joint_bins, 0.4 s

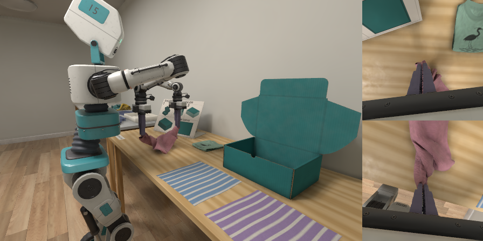R joints 107 20 -106 132 -85 72 97, 263 -54 126, 0 0 -100, 19 -98 0, 3. L joints 103 1 -118 63 -64 73 66, 538 7 122, 0 0 -100, 20 -98 0, 4. Torso joints 371. Base. Camera -98 -1043 405, 52 83 -20, 84 -54 0

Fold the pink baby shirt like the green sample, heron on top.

129 129 129 127 130 129 126 0 129 129 128 129 128 129 128 0 128 128 128 128
